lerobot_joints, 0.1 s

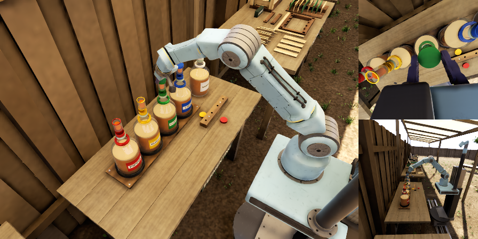R joints -15 43 -22 84 9 32 -7, 731 2 352, 46 -10 -88, -20 -98 0, 41. Torso joints 591. Base. Camera 146 667 1050, 39 -55 -74, -83 -56 -3
{"j1.pos": -15.1, "j2.pos": 43.4, "j3.pos": -21.8, "j4.pos": 84.2, "j5.pos": 9.1, "j6.pos": 32.4, "j7.pos": -7.5, "grip.pos": 58, "t1.pos": 591.4, "forward.pos": 0.0, "left.pos": 0.0, "turn_left.pos": 0.0}

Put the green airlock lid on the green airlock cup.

{"j1.pos": -14.2, "j2.pos": 44.7, "j3.pos": -21.6, "j4.pos": 80.7, "j5.pos": 7.0, "j6.pos": 39.4, "j7.pos": -9.1, "grip.pos": 38, "t1.pos": 591.4, "forward.pos": 0.0, "left.pos": 0.1, "turn_left.pos": 0.0}
